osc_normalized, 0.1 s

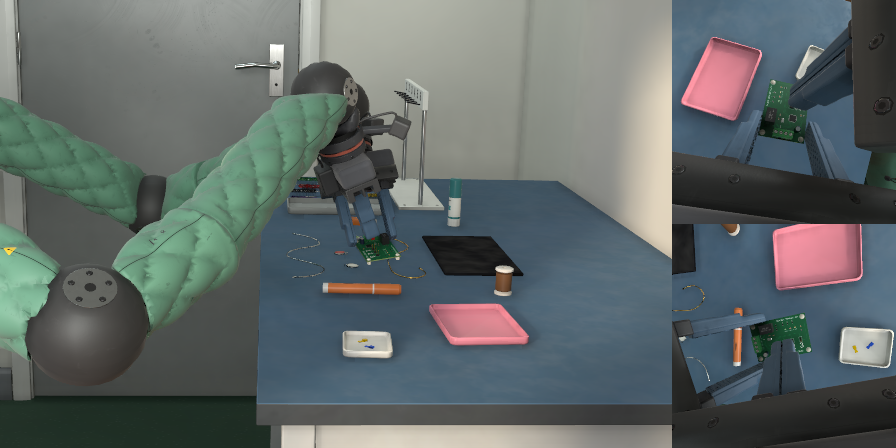R 838 144 138, 31 27 -91, 33 -93 -16, 0. L 840 181 120, 27 -51 -81, -95 -30 -13, 49. Camera 872 -1259 470, -6 97 -23, 100 6 3

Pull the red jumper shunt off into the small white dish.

[0.001, -0.029, 0.032, 0.000, 0.000, 0.000, 1.00, 0.000, 0.000, 0.000, 0.000, 0.000, 0.000, 0.28]
